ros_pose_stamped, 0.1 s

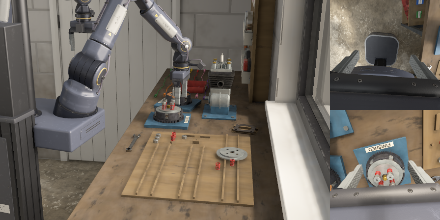R 372 -462 116, 1 0 -100, -100 -5 -1, 98. L 377 -20 291, 0 0 -100, 0 -100 0, 110. Base. Camera -1390 -1011 668, 90 31 -31, 33 -94 0
right_pose: {position: {x: 0.3716, y: -0.4624, z: 0.1159}, orientation: {x: -0.724, y: 0.690, z: -0.003, w: 0.002}}
right_gripper: {position: 0.0977}
left_pose: {position: {x: 0.3773, y: -0.0200, z: 0.2911}, orientation: {x: -1.000, y: 0.000, z: 0.001, w: 0.000}}
left_gripper: {position: 0.1100}
base: {forward: 0.0000, left: 0.0000, turn_left: 0.000}

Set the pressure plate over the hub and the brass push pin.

right_pose: {position: {x: 0.3330, y: -0.5017, z: 0.1138}, orientation: {x: -0.736, y: 0.677, z: 0.000, w: -0.002}}
left_pose: {position: {x: 0.3771, y: -0.0201, z: 0.2911}, orientation: {x: -1.000, y: 0.000, z: 0.000, w: 0.000}}
base: {forward: -0.0001, left: -0.0001, turn_left: 0.000}
